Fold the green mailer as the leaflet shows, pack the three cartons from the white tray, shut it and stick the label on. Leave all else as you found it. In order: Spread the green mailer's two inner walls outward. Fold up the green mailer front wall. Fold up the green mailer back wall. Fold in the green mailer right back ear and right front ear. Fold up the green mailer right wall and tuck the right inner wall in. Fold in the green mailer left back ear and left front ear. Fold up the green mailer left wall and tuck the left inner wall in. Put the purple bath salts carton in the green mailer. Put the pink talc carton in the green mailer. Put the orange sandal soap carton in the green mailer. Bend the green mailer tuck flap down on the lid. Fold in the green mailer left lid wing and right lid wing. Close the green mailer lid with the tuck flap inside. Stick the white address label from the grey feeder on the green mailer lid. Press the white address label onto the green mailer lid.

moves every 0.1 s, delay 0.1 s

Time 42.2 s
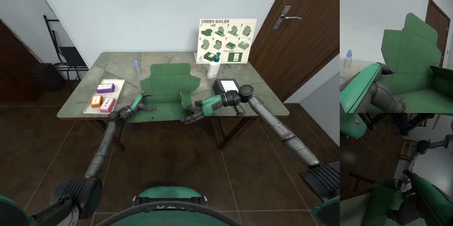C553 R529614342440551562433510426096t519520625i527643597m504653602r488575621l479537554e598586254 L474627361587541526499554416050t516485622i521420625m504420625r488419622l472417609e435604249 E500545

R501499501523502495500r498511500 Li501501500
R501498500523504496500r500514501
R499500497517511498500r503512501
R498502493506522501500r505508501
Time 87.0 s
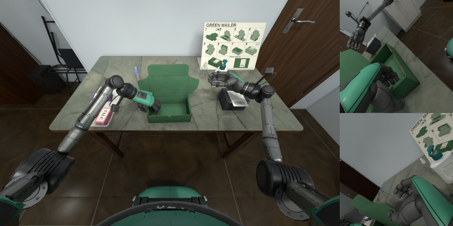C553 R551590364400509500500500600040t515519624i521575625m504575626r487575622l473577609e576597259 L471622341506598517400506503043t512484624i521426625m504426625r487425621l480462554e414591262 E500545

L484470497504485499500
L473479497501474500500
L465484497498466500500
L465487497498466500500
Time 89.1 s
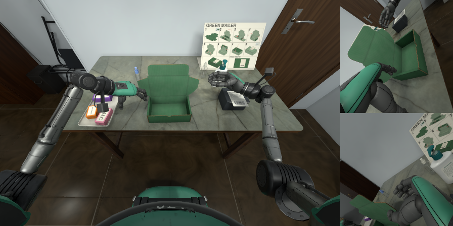C553 R551590364400509500500500600040t515519624i521575625m504575626r487575622l473577609e576597259 L455605339495598522413506452096t515512623i524394624m506394625r490460568l479461560e403591250 E500545

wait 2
L477502509500492500500t500490502i500504501m500505500
L453503519499483500500t500489502i500510501m500510500e494498495
L442504523498479499500i500512501m500512500
L442504523498479500500t500495500i500505500m500505500
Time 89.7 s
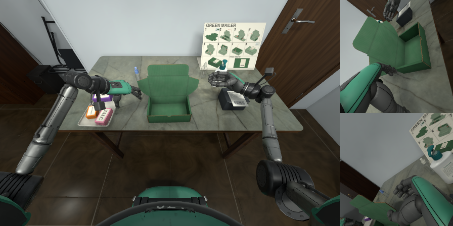C553 R551590364400509500500500600040t515519624i521575625m504575626r487575622l473577609e576597259 L445606343493598520419506442091t515505624i523399625m506399625r490460567l479461560e401590249 E500545

L442504523499480501500t500496500i500504500m500505500
L444503523499479501500t500493500i500503500m500504500r500500498l500500499
L451504526499474500500t500499500i500501500m500502500r500500499l501500500
L458503530498469500500i500501500l500500501
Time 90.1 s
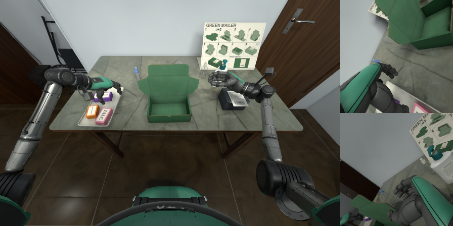C553 R551590364400509500500500600040t515519624i521575625m504575626r487575622l473577609e576597259 L421607352488598515439505421076t515498625i523407626m506407625r490460566l479461559e399587249 E500545

L463504533498466501500l500500501
L465504534498465501500
L467505532498466501500
L471508529498469501500
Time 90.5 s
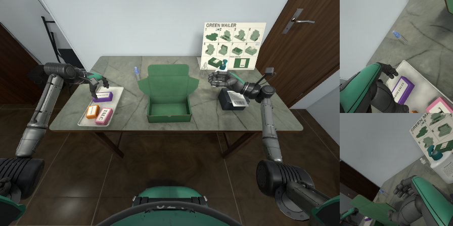C553 R551590364400509500500500600040t515519624i521575625m504575626r487575622l473577609e576597259 L405609363484599506476502403076t515498625i523408626m506407625r490460566l479461560e403585259 E500545

L483518518499480501500i500499500
L495526507
L500520501
hold
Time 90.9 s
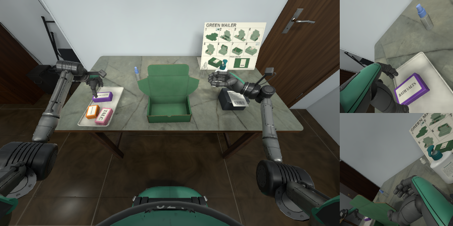C553 R551590364400509500500500600040t515519624i521575625m504575626r487575622l473577609e576597259 L395617372484599497512499401076t515498625i523408626m506407625r490460566l479461560e408583267 E500545

L501500500501500501500
hold
hold
L500506499t500498500i500502500m500503500
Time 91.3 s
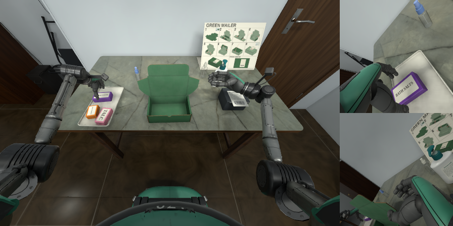C553 R551590364400509500500500600040t515519624i521575625m504575626r487575622l473577609e576597259 L395619372483598498512500401076t515499625i523407626m506407625r490460566l479461560e408584266 E500545

L499513499t500496500i500504500m500505500
L499517499t500496500i500504500m500505500
L500516500t500496500i500504500m500505500
L501512500t500496500i500504500m500505500
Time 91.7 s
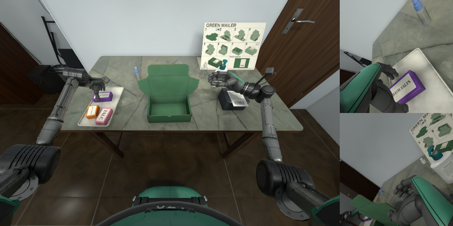C553 R551590364400509500500500600040t515519624i521575625m504575626r487575622l473577609e576597259 L395623372483598498512500401069t515495625i523411626m506411625r490460566l479461560e409585266 E500545

L501506500t500496500i500504500m500505500
L500502499t500496500i500504500m500505500
Lt500496500i500505500m500505500
Lt500496500i500505500m500505500
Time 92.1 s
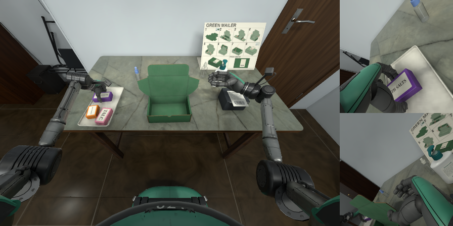C553 R551590364400509500500500600040t515519624i521575625m504575626r487575622l473577609e576597259 L395627372483598498512500401060t515491625i523416626m506417625r490460566l479461560e409586265 E500545

Lt500496500i500505500m500505500
Lt500496500i500505500m500501500
Lt500501500i500505500m500499500
Lt500496500i500501500m500502500l500500499
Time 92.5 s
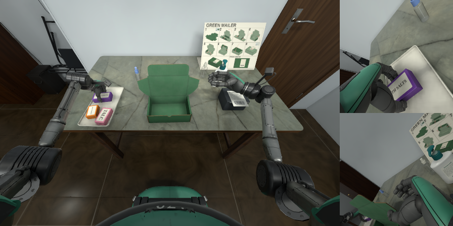C553 R551590364400509500500500600040t515519624i521575625m504575626r487575622l473577609e576597259 L395627372483598498512500401053t515489625i523421626m506421625r490460566l479461560e409586265 E500545

Lt500490499i500503499m500505499r500499498l500500497
Lt501485498i500505499m500507498r500500497l501500497
Lr500500497
Lt501486498i499507499m500508498r500500497l501499497
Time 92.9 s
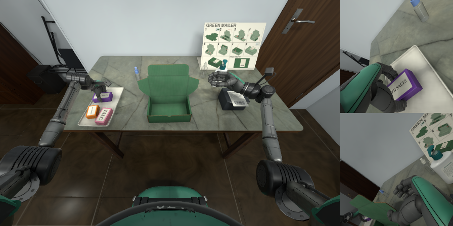C553 R551590364400509500500500600040t515519624i521575625m504575626r487575622l473577609e576597259 L395627372483598498512500401050t516487624i524421625m506422625r490460564l479461557e409586265 E500545

Lm500508499r500500497
L500498500t500487499r500500497l500500498
L500491500r500500497l500500498
L501483500500501500500
L503475497500504500500r500499497l500499498
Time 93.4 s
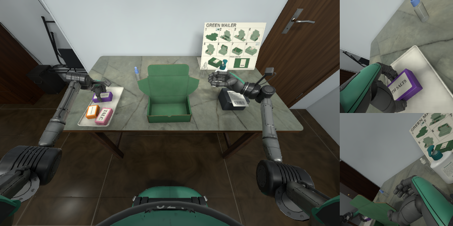C553 R551590364400509500500500600040t515519624i521575625m504575626r487575622l473577609e576597259 L395626372483598498512500401050t516487624i523422625m506422625r491460560l479460554e409585265 E500545

L507471493500509500500
L515477485500520500500
L524486478500530499500r499499499l500499499
L527491474500535499500
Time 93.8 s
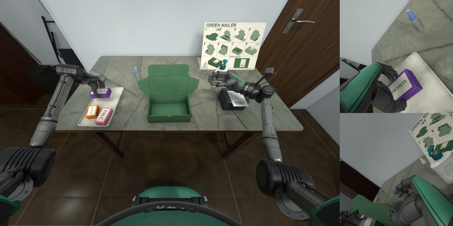C553 R551590364400509500500500600040t515519624i521575625m504575626r487575622l473577609e576597259 L399615369482598501497500400050t516487624i523422625m506422625r491459557l479459552e405585263 E500545

L527491474500536499500
L528491474499536500500r500498499
L529491474499536500500
L537491476500533499500
